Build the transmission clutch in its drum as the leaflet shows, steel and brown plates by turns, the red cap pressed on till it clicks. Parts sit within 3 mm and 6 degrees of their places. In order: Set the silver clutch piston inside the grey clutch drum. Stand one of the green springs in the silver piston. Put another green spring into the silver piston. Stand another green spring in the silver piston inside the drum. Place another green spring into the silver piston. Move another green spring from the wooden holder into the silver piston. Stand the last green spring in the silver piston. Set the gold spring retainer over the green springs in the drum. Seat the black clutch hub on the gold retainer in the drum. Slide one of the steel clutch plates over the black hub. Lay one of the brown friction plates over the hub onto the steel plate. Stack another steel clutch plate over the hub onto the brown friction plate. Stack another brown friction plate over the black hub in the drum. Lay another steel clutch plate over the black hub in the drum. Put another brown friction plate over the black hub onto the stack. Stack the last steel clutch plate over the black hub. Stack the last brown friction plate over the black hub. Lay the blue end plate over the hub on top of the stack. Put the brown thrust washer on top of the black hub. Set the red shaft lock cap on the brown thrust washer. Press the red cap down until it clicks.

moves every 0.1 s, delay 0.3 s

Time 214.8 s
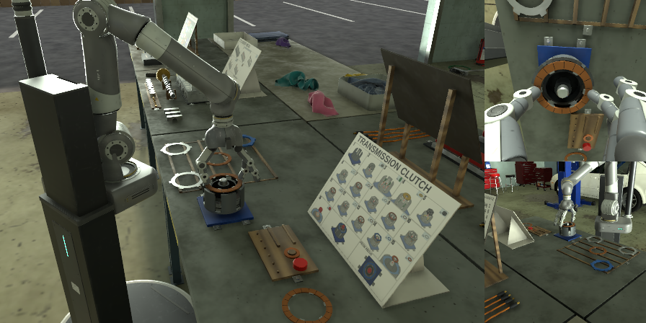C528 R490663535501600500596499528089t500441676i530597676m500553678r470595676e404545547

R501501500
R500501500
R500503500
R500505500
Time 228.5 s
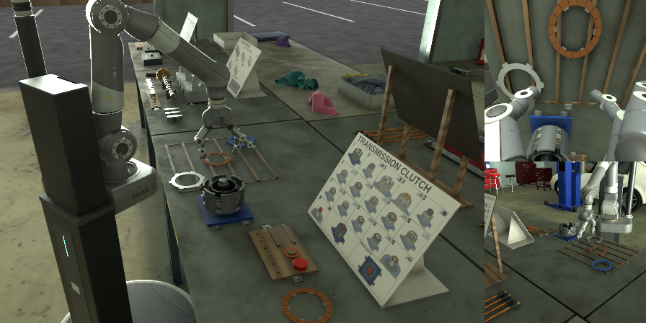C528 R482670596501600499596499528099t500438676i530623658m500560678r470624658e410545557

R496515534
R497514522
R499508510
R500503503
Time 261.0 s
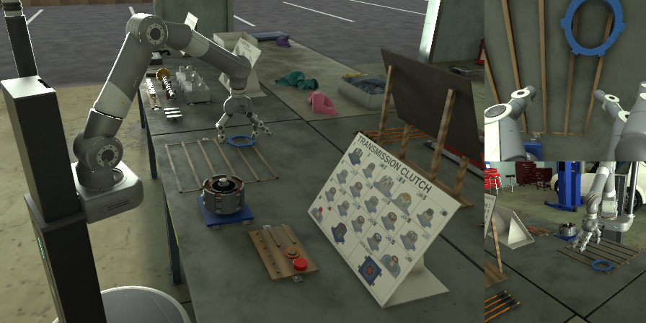C528 R500673635500600500596500529109t500433676i530625657m500565678r470625657e431560574

R504509547
R503511537500500499500
R502512524
R501507511
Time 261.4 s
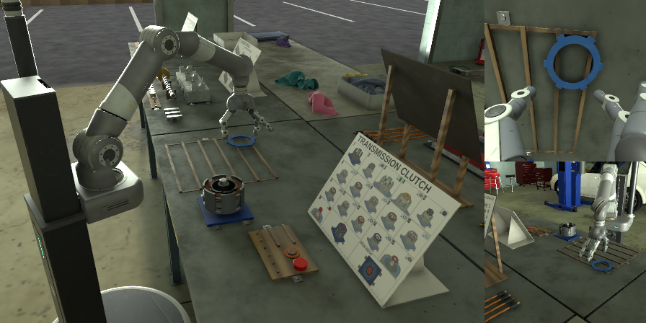C528 R502677657500600500596499529109t500433676i530625657m500565678r470625657e437571588

hold
hold
hold
hold
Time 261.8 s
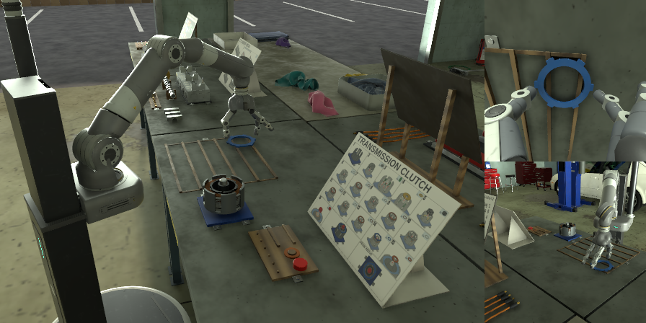C528 R503681666501600500596499529109t500433676i530625657m500565678r470625657e440580596

R501506502
R501512504501501500500
R500513503
R500508500
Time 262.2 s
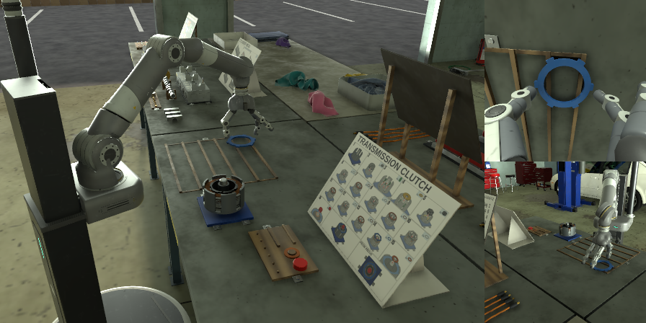C528 R503681666501600500596499529109t500433676i530625657m500565678r470625657e440579596

hold
R500502500
hold
Rt500499500
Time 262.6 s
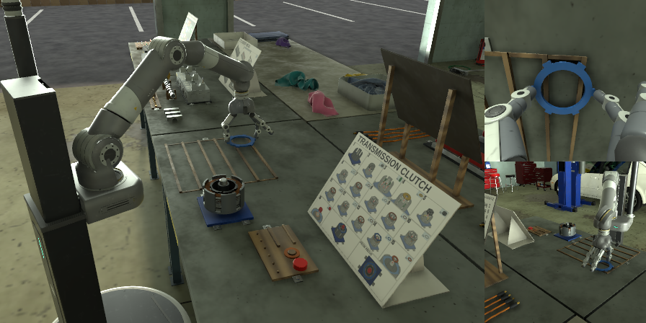C528 R503685667501600501596499528110t500433676i530625657m500565678r470625657e441581597

Rt500504500m500497500
Rt500505500m500496500
Rm500496500
R501501500500500499500m500496500
Rm500495500
Rt500504500
Rt500501500
Rt500507500i500496504m500490500r500496504
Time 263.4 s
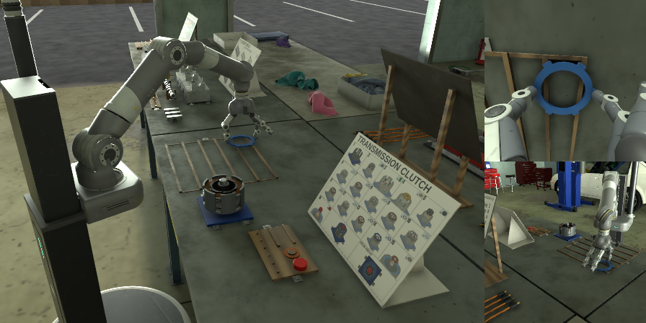C528 R503685667501600501596499528103t500435676i530625657m500561678r470625657e441581597

Rt500512500i500493506m500483499r500493506
Rt500513500i500493506m500480499r500493506
R500500499i500492506r500492506
R500495496i500492506r500492506
R499489491i500492506r500492506
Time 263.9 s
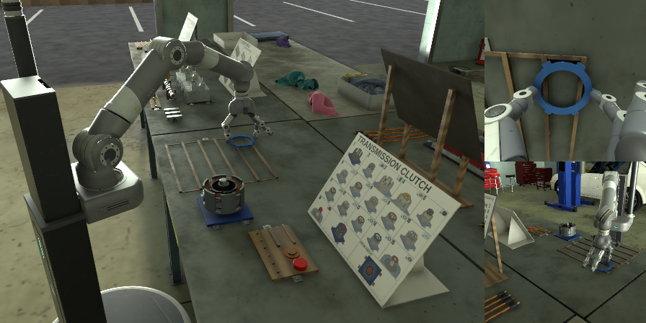C528 R503685667501600501596498528099t500437676i530620661m500558678r470620661e441581597

R499483478i500492505r500492505
R497481464i500492505r500492505
R497481455i500492505r500492505
R496483451i500492504r500492504
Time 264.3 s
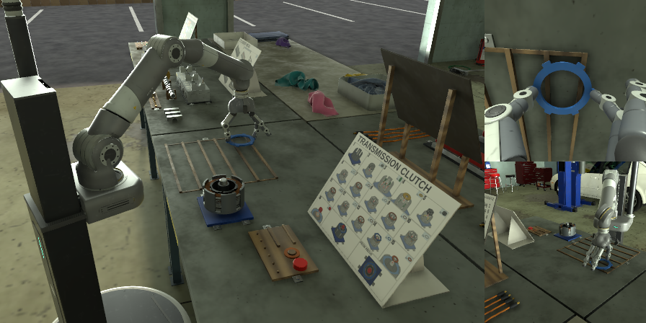C528 R503682664502600501596498529099t500436676i530611668m500558678r470611668e440579595

R496485449
R496485449
R496485449i500495502r500496502
R497485449
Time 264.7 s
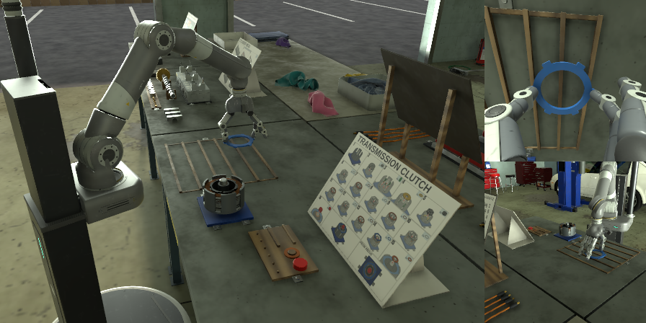C528 R501675644502600502596498528099t500436676i530600674m500558678r470600674e435566583

R496485450
R496484450
R497485450
R497485449
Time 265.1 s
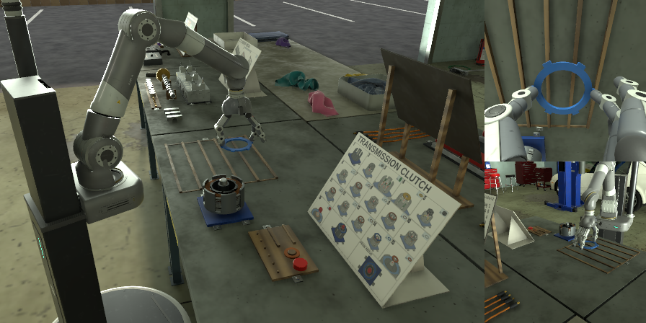C528 R499669621502600502596497528100t500436676i530595676m500559678r470596676e427556569

R496485449
R496485449
R497486449
R497487449
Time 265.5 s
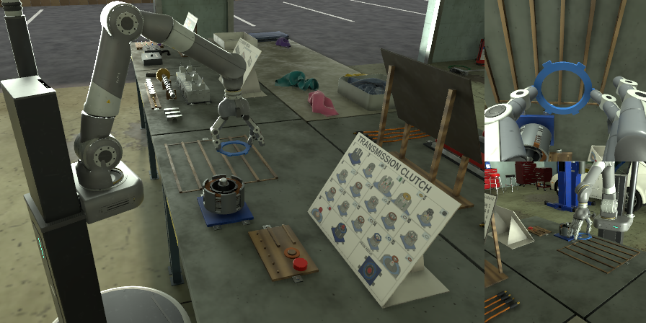C528 R496662598502600502596497529101t500435676i530595676m500559678r470595676e418550556

R497489449
R496490448
R496492449
R497494448
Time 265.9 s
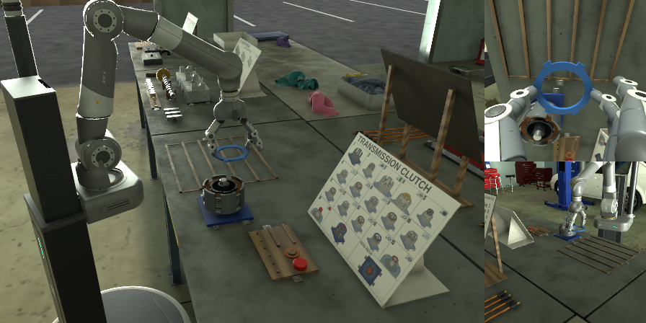C528 R494657575502600502596497529101t500435676i530595676m500559678r470595676e409546546

R497498448
R497502450
R497508460499500501500
R498513473
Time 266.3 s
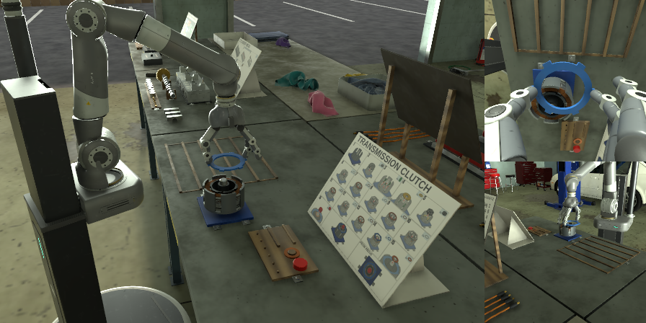C528 R492654552502600502596498529101t500435676i530595676m500559678r470595676e401545540

R499516485
R499516493
R500509498
hold
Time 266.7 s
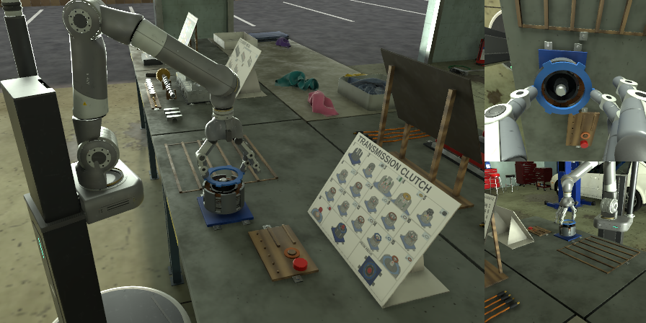C528 R490659537501600502596498529101t500435676i530595676m500559678r470595676e400545538

R500499500
hold
hold
R499500500
hold
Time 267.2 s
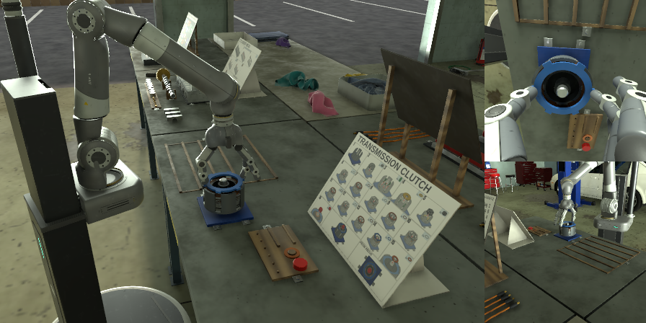C528 R490662535501600501596499529101t500435676i530595676m500559678r470595676e403545539

R499500500500501501500
R499501500
R500503500500500500500
R500505500
R500505500
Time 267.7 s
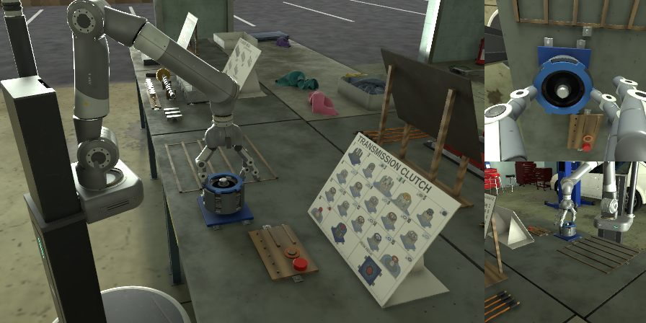C528 R490662535501600501596499528101t500435676i530595676m500559678r470595676e403545539

R500505500
hold
hold
hold
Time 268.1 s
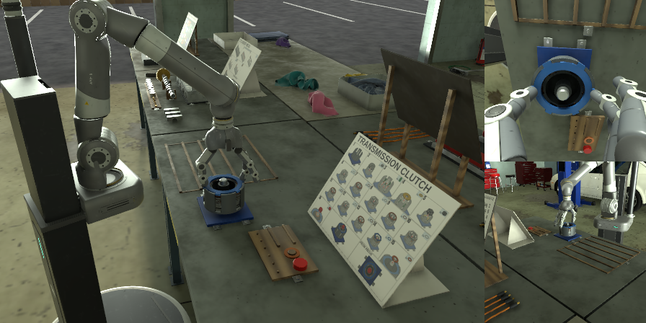C528 R490665535501600501596499528101t500435676i530595676m500559678r470595676e404546539

R500500500t500512501i500503499m500483499r500502499
Rt500505501i500514493m500494500r500514493
Rt500496500i500517491m500506500r500522487
Rt500493500i500520487m500510500r500520487
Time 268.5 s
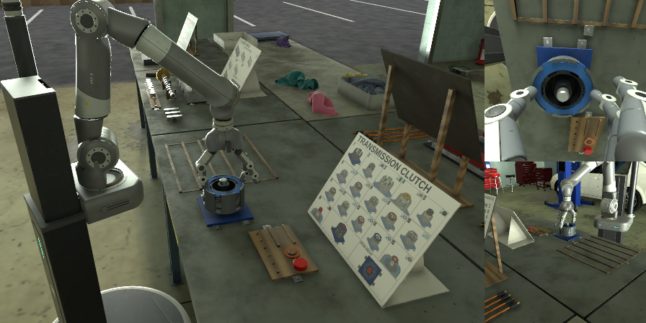C528 R490666535501600501596499528101t500435676i530595676m500559678r470595676e405546539

Ri500516489m500511499r500512491
Ri500512490r500508493
Rm500502500r500505495
Ri500504496r500505496
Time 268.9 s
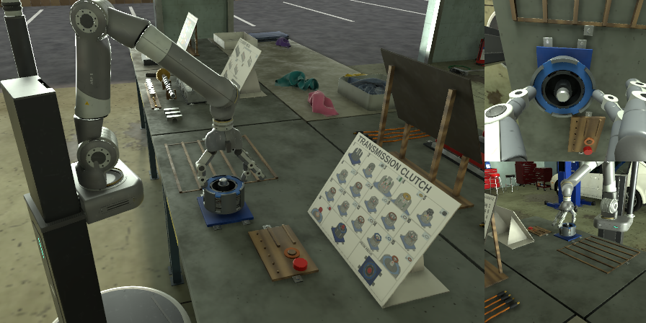C528 R490666535501600501596499528111t500431676i530615665m500566679r470617663e405546539

hold
Ri500505496
Ri500505496r500504496
R502495498t500508500i500503497m500492500r500503497
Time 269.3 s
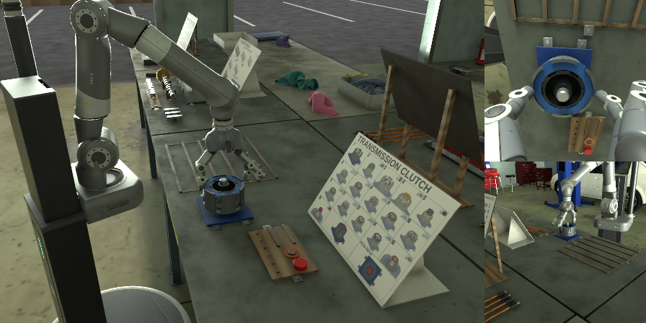C528 R490666535501600501596499528118t500429676i530621660m500570678r470620661e405546539

R505486494500502500500t500512500m500489500
R511484487500506500500m500489500r500503497
R519489477500511500500t500507500i500502498m500489500
R526497470500515500500t500504500m500489500
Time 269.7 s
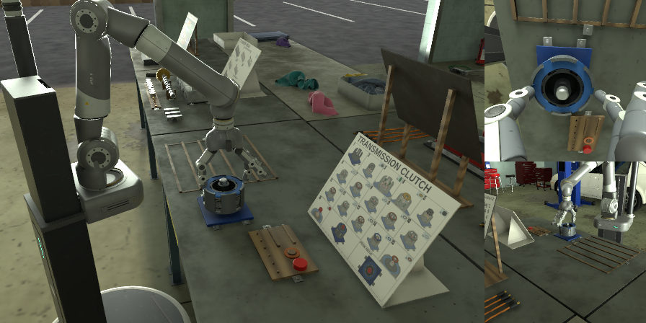C528 R490664535501600501596499528110t500432676i530623658m500565678r470622660e404546539

R528503468500516500500t500505500m500488500
R528507467500516500500t500507500m500488500
R529510466500515499500t500509500m500488500
R530513465499514499500t500509500m500488500
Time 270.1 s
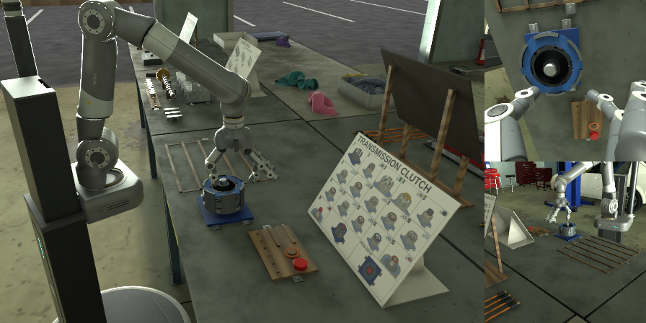C528 R499660524501600501600499509087t500441676i530622660m500551678r470621660e410546539

R530514464499512499500t500511500m500488500
R531515465499512499500t500511500m500494500
R530515465500514499500t500512500m500494500
R530515465500515499500t500512500
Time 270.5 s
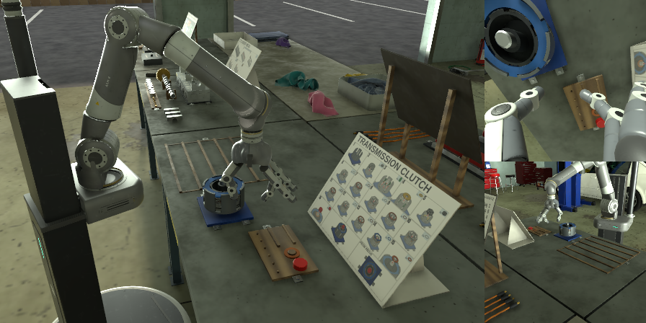C528 R512665508500600500599500487064t500450676i530622660m500536678r470621660e427551540

R530515465499515499500t500501499m500498499
R530516465499515499500t500504499i500501499m500492498r500503498
R530515466499515498500t500505500i500503497m500499500r500504496
R525515470500513498500t500505500
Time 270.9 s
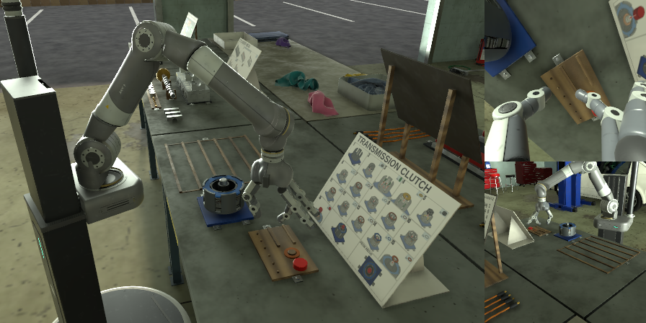C528 R525672492500600500594500466043t500463676i530622660m500529678r470621660e445560537

R518515479500509499500t500505500m500503501
R510511489499505499500t500503499i500503497m500496499r500500501
R504505497t500502500i500505496m500501500r500501500
hold
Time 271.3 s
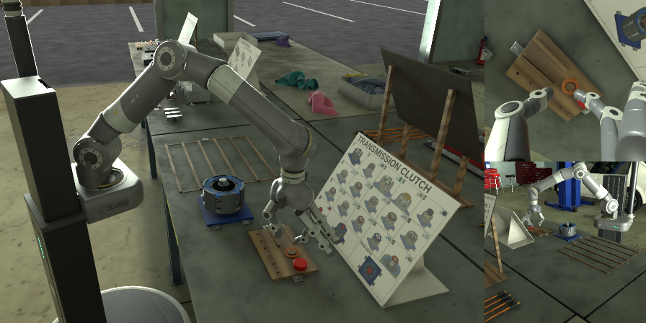C528 R536679477500600500585500447038t500467676i530621660m500527678r470624657e459572531

R500499500i500503497
hold
hold
hold
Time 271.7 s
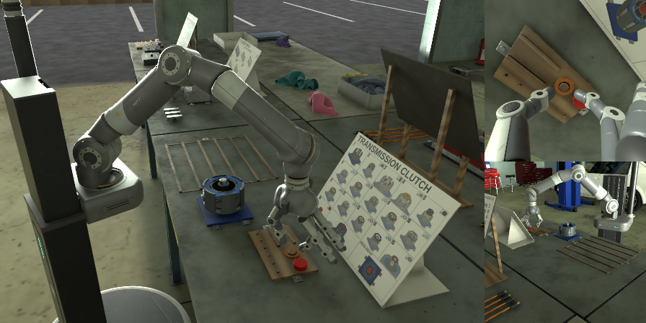C528 R538681476501600499583498445036t500469676i530625657m500528678r470625657e462575529

R500507501
R501513501
R501513500
R500509499
R499505499
